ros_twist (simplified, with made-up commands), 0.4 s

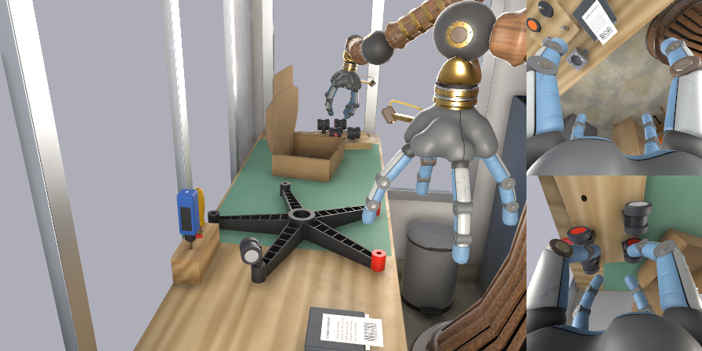R 483 -816 927, 19 2 -98, 71 69 15, 72, tips 0 -46 179, 46 0 178, 0 46 179, -46 0 179. L 450 524 1126, 0 0 -100, 0 -100 0, 195, tips 0 110 179, 110 0 179, 0 -110 179, -110 0 179. Base. Camera 687 1234 1491, 6 -92 -39, -100 -5 -2

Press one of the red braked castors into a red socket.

right_twist: {linear: {x: -0.044, y: -0.154, z: -0.014}, angular: {x: 0.05, y: 0.05, z: -0.23}}
right_gripper: {position: 0.072}
right_thumb: {thumb_x: 0.000, thumb_y: 0.000, thumb_z: 0.000}
right_index: {index_x: 0.000, index_y: 0.000, index_z: 0.000}
right_middle: {middle_x: 0.000, middle_y: 0.000, middle_z: 0.000}
right_ring: {ring_x: 0.000, ring_y: 0.000, ring_z: 0.000}
left_twist: {linear: {x: -0.001, y: -0.003, z: 0.002}, angular: {x: 0.01, y: 0.00, z: 0.00}}
left_gripper: {position: 0.195}
left_thumb: {thumb_x: 0.000, thumb_y: 0.000, thumb_z: 0.000}
left_index: {index_x: 0.000, index_y: 0.000, index_z: 0.000}
left_middle: {middle_x: 0.000, middle_y: 0.000, middle_z: 0.000}
left_ring: {ring_x: 0.000, ring_y: 0.000, ring_z: 0.000}
cmd_vel: {linear: {x: 0.000, y: 0.000}, angular: {z: 0.000}}
